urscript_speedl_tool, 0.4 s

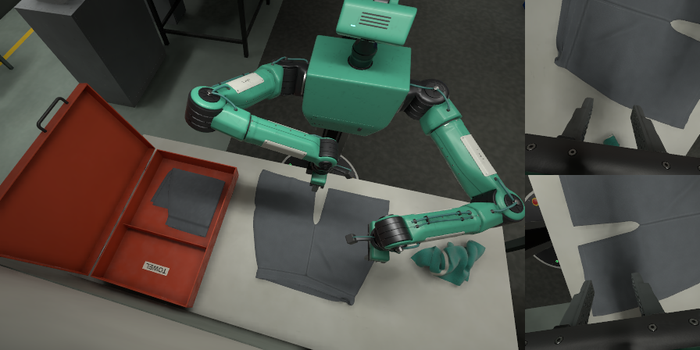R 163 904 422, 0 100 1, -26 1 -97, 50. L 312 906 179, 1 100 0, 16 0 99, 50. Base. Camera 1944, -3 89 45, 100 4 0

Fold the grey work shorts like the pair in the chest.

speedl(in_tool([0.011, -0.022, 0.000, -0.01, 0.00, 0.00]), a=5) # right
rq_move(139) # right
speedl(in_tool([0.000, 0.009, -0.005, 0.01, 0.01, 0.23]), a=5) # left
rq_move(139) # left
set_base([0.000, 0.000, 0.000])
